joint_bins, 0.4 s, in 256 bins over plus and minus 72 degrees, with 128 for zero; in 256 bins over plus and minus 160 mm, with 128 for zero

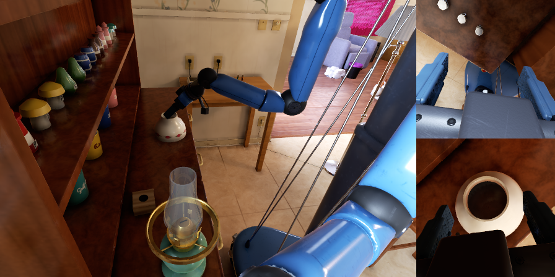R joints 19 -4 110 -11 -66 16, 511 -406 126, 55 -37 -75, -57 -82 0, 94. L joints 26 11 98 0 -109 0, 458 398 103, 0 0 -100, 43 -90 0, 94. Torso joints 801. Base. Camera 547 471 586, -18 -80 -57, -98 18 6

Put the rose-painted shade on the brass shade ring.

129 133 116 128 135 128 254 128 128 128 128 128 128 255 128 128 128 128
